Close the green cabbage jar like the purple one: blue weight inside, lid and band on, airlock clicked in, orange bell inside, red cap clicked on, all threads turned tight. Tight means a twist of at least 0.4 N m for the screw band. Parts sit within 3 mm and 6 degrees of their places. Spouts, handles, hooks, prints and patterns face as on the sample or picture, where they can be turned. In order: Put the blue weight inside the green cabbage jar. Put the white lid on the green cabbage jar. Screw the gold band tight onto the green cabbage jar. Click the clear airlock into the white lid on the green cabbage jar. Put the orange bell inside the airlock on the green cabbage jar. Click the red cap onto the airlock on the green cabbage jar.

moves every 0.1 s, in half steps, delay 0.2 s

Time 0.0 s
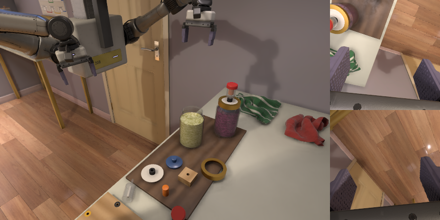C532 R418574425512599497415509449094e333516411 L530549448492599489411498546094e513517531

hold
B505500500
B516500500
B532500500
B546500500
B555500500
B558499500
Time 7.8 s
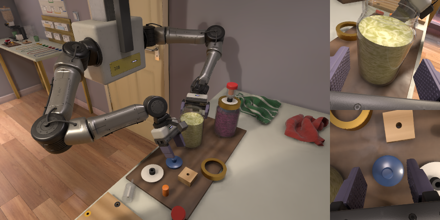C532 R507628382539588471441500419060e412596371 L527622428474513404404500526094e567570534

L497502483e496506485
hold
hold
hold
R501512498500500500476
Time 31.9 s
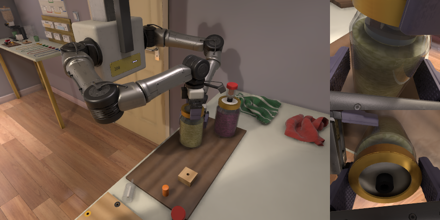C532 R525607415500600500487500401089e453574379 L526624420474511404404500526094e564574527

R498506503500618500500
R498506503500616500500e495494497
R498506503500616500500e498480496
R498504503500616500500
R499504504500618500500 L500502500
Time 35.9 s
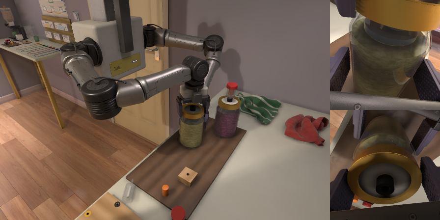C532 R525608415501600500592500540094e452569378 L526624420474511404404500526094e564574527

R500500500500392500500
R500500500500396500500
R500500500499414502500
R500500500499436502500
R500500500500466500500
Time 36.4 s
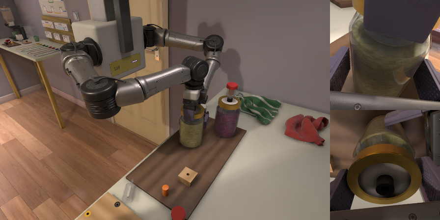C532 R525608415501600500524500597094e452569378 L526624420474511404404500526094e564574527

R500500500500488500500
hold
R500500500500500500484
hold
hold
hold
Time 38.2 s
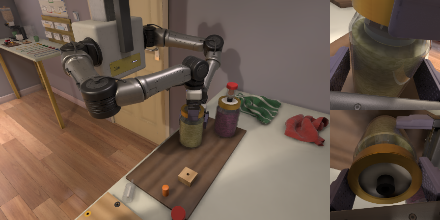C532 R525608415500600500510500600089e452568378 L526624420474511404404500527094e564574527

R498514503500590500500
R498514503500602500500
R498514503502606501500e500504500
R498514503502608501500
R498514503500608500500
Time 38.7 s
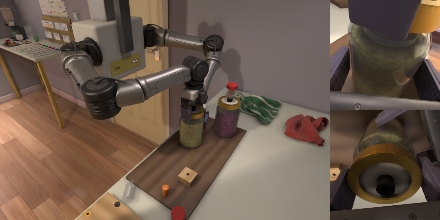C532 R525608415501600499571500570089e452569378 L526624419474511404404500527094e564574527

R498512503500606500500
R498512503500606500500
R498512503501606498500
R498512503501606498500
R498512503501608498500
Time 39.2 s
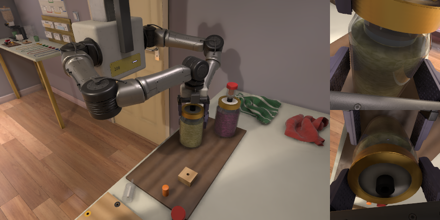C532 R525608415500600499599500483089e452570378 L526624419474511404404500527094e564574527

R498512503501608498500
R498512503500606500500
R498512503500606500500
R498510503500608500500
R498510503500608500500
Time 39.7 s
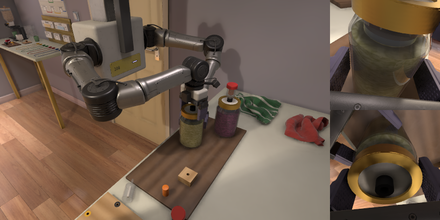C532 R525608415500600500544500410089e452572379 L526624419474511404404500527094e564574527

R498510503500606500500
R498510503500606500500
R498510503500608500500
R498510503500608500500
R498510503500606500500
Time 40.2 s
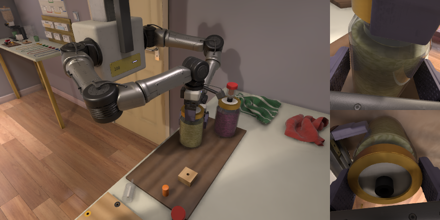C532 R525608415500600500452500412089e452573379 L526624419474511404404500527094e564574527

R498510503500604500500
R498510503500596500500
R498508506500582500500
R498510506500566500500 L498500499
R500510507500550500500 L498500496
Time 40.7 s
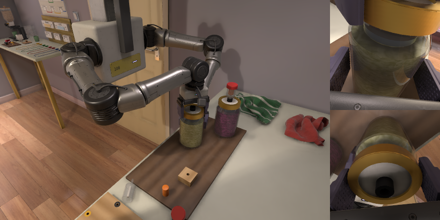C532 R525608415500600500401500483089e452575379 L526624419474511404404500527094e564574527

R499510509500538500500 L496500495
R500510510500532500500 L496500492
R499510512502526501500
R499510512503522500500
R499510512503518500500
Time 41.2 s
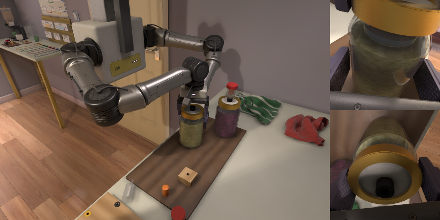C532 R525609415500600499402500522089e452576380 L526624419474510404404500526094e564574527

R500510510502518501500
R499510509502520501500
R498510506502520501500e500500500
R498510503502520501500
R496508502502522501500 L497500493500498500500
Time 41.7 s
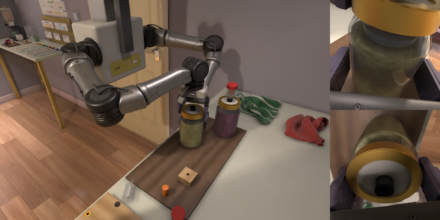C532 R525609416501600500408501538089e453576380 L526624419474510404404500527094e564574526

R496508502502524501500
R498508503502522501500
R499508504502516501500
R499508504502514501500
R498508503502512501500
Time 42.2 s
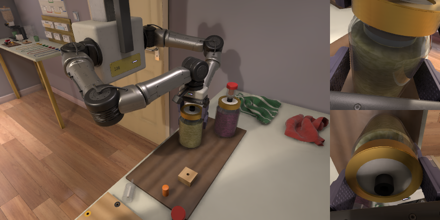C532 R525609416501600500415501552088e453576380 L525624419473510404404500527094e564575526

R498508503502510501500
R498508506502510501500
R498508506502512501500
R498508506502516501500
R499508504502520501500
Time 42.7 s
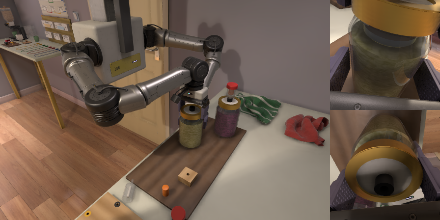C532 R525609416501600500418501557088e453576380 L525624419473510404404500527094e564575526

R499508504502518501500
R499508504502514501500
R498508506502512501500
R498508506502510501500
R498508506502510501500
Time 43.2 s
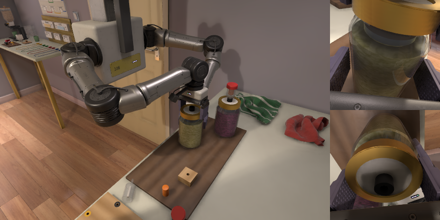C532 R525609416500600499425501566088e453577380 L525624419473510404404500527094e564575526

R498508506502510501500
hold
hold
R499504504502502501500 L502500497500498500500
R499502502500498500510 L502500501500500500500
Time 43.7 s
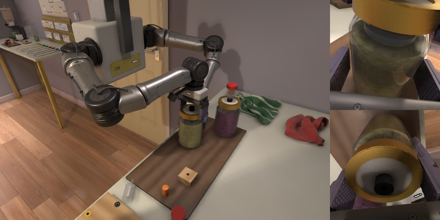C532 R525609416500600499428501569088e453577380 L525624419473510404404500527094e564575526

R499500502
hold
hold
hold
hold
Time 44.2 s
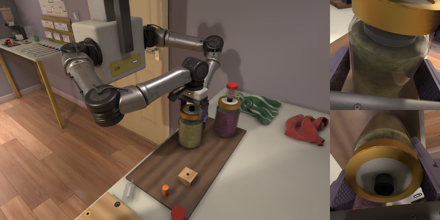C532 R525609416500600499428501569094e453577380 L525624419473510404404500528094e564575526

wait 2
R498500496500484500500
R494500491500464500500
R495500494500438500500 L500500500
R498500496500420500500
R500500500500424500500
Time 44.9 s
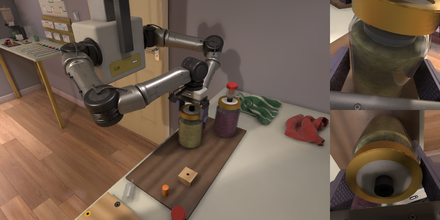C532 R524609415500600499417501555094e451576379 L525624419473510404404500527094e564575526

R500500500500438500500
R500500500500446500500
R500500500499450502500
R500500500499468502500
hold
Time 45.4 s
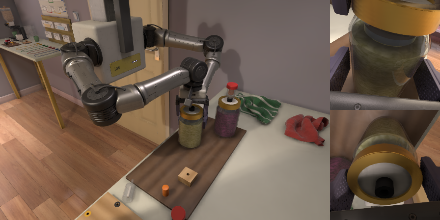C532 R524609415501600499400501498094e451575379 L525624419473510404404500527094e564575526

hold
R500500500500500500484
hold
hold
hold
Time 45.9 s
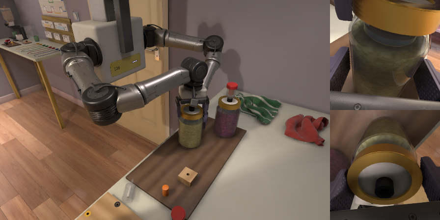C532 R524609415500600499401500488092e451575379 L525624419473510404404500527094e564575526

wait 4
R499504502 L498500499
R499508504 L497502498
R498508506501502498500 L496502495
R499510509501504498500 L495502494
R500510510502508501500 L494502491
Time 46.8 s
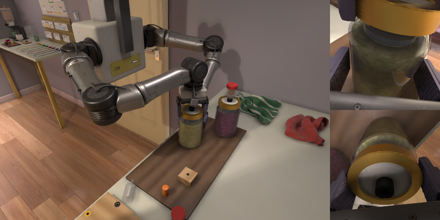C532 R524609415500600499401500488089e451575379 L525624419473510404404500527094e564575526

R499510512502510501500 L494502488e496496485
R500510510502514501500 Le496494485
R500510510502518501500
R500510507502520501500
R501510506502522501500
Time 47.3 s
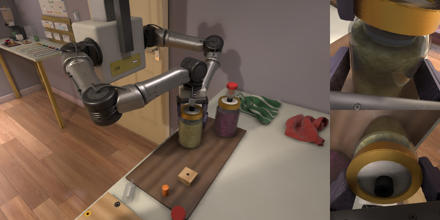C532 R524609415501600499400501497089e451575379 L525624419473509404404500527094e564574526

R501508506502520501500
R497500500500500500500 L497500500500500500500
hold
hold
hold
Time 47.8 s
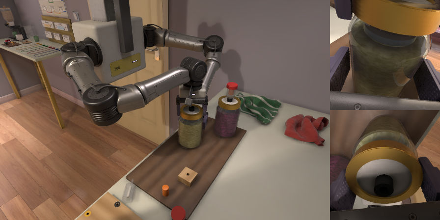C532 R523609416501600498400501503088e451575379 L524624419471509405404500529094e564575526

hold
R500500500500500500510
hold
hold
hold
hold
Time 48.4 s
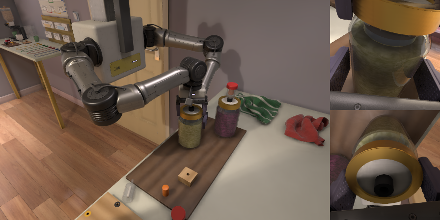C532 R523609416501600498400501503090e451575379 L524624419472509405404500528094e564575526

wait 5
R501500498
hold
R501500498
hold
hold
R500498500
R500488500
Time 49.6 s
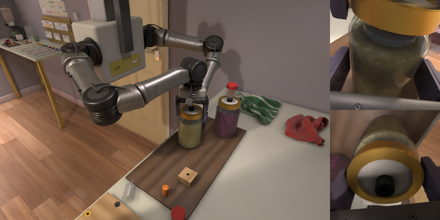C532 R523609415501600498400501503094e452575379 L524624419472509405404500528094e564575526

R498472499
R497450498506500499500e499456494
R493434493510500500472e486448488
R482446477514502500500e470466481
R466476461517502500500
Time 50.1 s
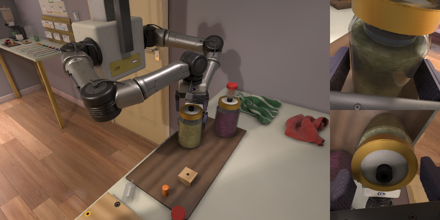C532 R523599415501600502400501503094e451568378 L524624419472509405404500528094e564574526

R447506443520502499500
R437522430520502499500
R432532422520502499500
R431534421520502499500
R431534421520502499500
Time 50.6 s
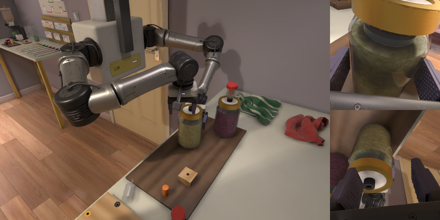C532 R510600400502598519400501505066e432571369 L524624419472509405404500528094e564575526

R429534420520502499500
R432532420518502498500
R432532420518502498500
R431532421520502499500
R431534421520502499500
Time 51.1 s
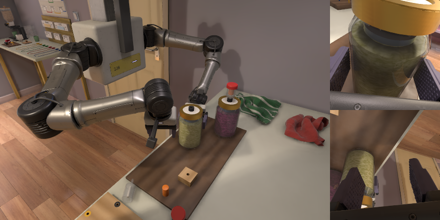C532 R492609379503593536400501507066e409577366 L524624419472509405404500528094e564575526

R431532421520502499500
R432534422520502499500
R434538424517502500500
R439546430517500500500
R456560449513500499500
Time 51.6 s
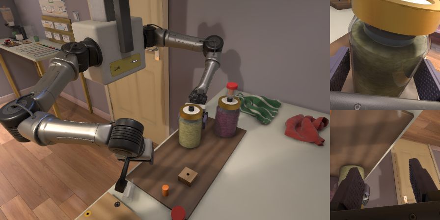C532 R474618359505585552400500508066e397579366 L524624419472509405404500528094e564575526

R474572471
R491562489502500501500
R500542497
R501520498
R500506500
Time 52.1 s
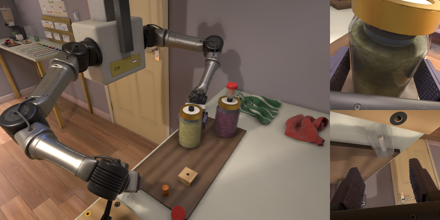C532 R467632351505582558400500508066e397585367 L524624419472509405404500528094e564575526

R500500500
hold
R502502501500500500479
R500510507
R500522514
R498534516
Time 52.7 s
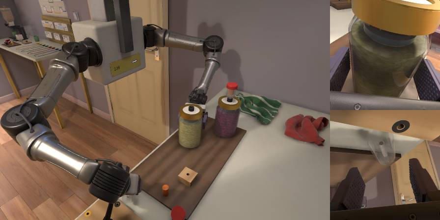C532 R468634351505582557400500508062e397585368 L524624419472509405404500528094e564575526

R501542513
R501540506
R500532503
R500518500
hold
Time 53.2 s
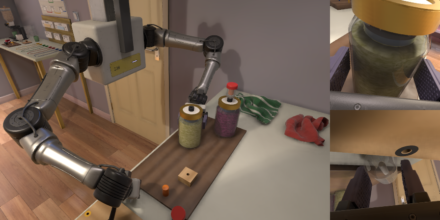C532 R468643354505582557400500508045e397589369 L524624419472509405404500528094e564575526

hold
R498500499500500500485
hold
hold
hold
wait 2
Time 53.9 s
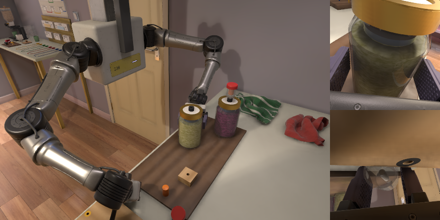C532 R467644354505582557400500508035e397589369 L524624419472509405404500528094e564575526

hold
R500500500500500500493
R500500500500500500504
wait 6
R500486500
R500474500498500499500
R501464498492498497500
R503460500486496495500
R508448506477490494500
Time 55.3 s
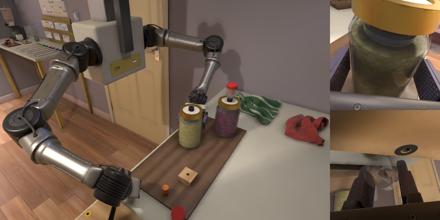C532 R467640354505583556400501508035e395587368 L524624419472509405404500528094e564575526

R517442514470488491500e480462493
R531442529466486488500
R540450541465486490500
R547454551465486490500
R549456552465486487500
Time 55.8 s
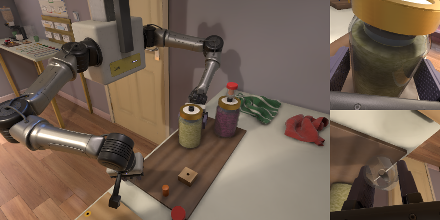C532 R473626360507594533401509496035e391580367 L524624419472509405404500528094e564575526

R551456553465484487500
R551456553464486489500
R551454553465486490500
R551454553465486490500
R551454553464486489500
